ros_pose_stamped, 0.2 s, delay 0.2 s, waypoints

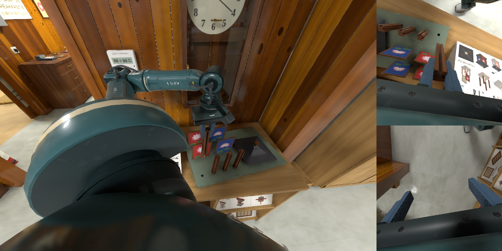R 229 -542 1136, 0 0 -100, 0 100 0, 110. L 305 324 1076, 0 -1 -100, -96 29 -1, 20. Base. Head 59 41. Camera 73 72 1416, 39 64 -66, 86 -52 0
right_pose: {position: {x: 0.2294, y: -0.5419, z: 1.1364}, orientation: {x: 0.000, y: -1.000, z: 0.000, w: 0.000}}
right_gripper: {position: 0.1100}
left_pose: {position: {x: 0.3055, y: 0.3244, z: 1.0758}, orientation: {x: 0.597, y: -0.802, z: 0.004, w: 0.000}}
left_gripper: {position: 0.0195}
base: {forward: 0.0000, left: 0.0000, turn_left: 0.000}
head: {pan: 1.028, tilt: 0.722}

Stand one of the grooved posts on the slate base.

right_pose: {position: {x: 0.2292, y: -0.5417, z: 1.1357}, orientation: {x: 0.000, y: -1.000, z: 0.000, w: 0.000}}
left_pose: {position: {x: 0.2667, y: 0.4521, z: 1.1660}, orientation: {x: 0.601, y: -0.799, z: -0.001, w: -0.004}}
left_gripper: {position: 0.0001}
base: {forward: 0.0003, left: -0.0003, turn_left: 0.000}
head: {pan: 1.026, tilt: 0.721}
